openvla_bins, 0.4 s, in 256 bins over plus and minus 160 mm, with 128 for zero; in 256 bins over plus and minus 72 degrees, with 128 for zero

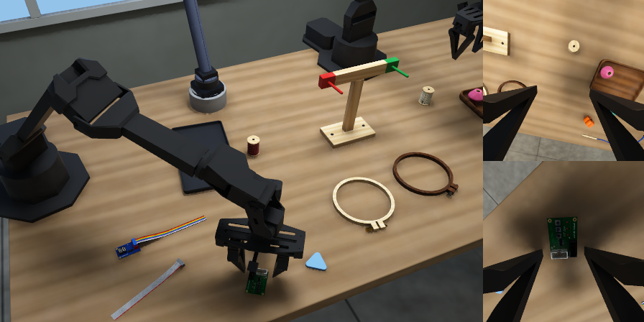R 33 198 814, 1 70 71, -98 -13 15, 52. L 516 -250 1008, -3 71 70, 86 -33 38, 66. Camera 733, -1 -71 -70

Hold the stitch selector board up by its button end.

128 132 131 128 128 129 201 128 128 128 128 128 128 255
